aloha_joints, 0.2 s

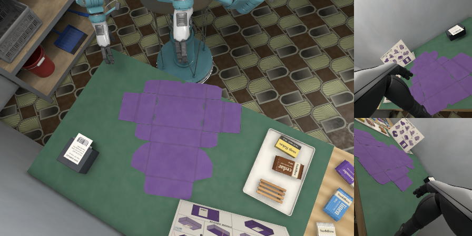R joints 10 43 -1 138 34 -96 31, 399 -297 997, 0 0 -100, 100 0 0, 96, tips 15 -12 123, 21 106 124, 4 106 125. L joints 80 10 -56 102 39 -112 65, 504 24 1143, 0 0 -100, -100 0 0, 96, tips 15 12 123, 21 -106 124, 4 -106 125. Torso joints 358. Base. Camera 1006 58 1847, -31 -7 -95, 1 100 -8
[1.389, 0.179, -0.979, 1.777, 0.682, -1.960, 1.126, 1.00, 0.015, 0.012, 0.123, 0.021, -0.106, 0.124, 0.004, -0.106, 0.125, 0.181, 0.743, -0.026, 2.414, 0.601, -1.677, 0.548, 1.00, 0.015, -0.012, 0.123, 0.021, 0.106, 0.124, 0.004, 0.106, 0.125, 0.358, 0.000, 0.000, 0.000]

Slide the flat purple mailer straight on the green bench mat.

[1.389, 0.177, -0.980, 1.774, 0.681, -1.957, 1.126, 1.00, 0.015, 0.012, 0.123, 0.021, -0.106, 0.124, 0.004, -0.106, 0.125, 0.181, 0.744, -0.025, 2.410, 0.602, -1.676, 0.545, 1.00, 0.015, -0.012, 0.123, 0.021, 0.106, 0.124, 0.004, 0.106, 0.125, 0.358, 0.027, 0.051, -0.089]
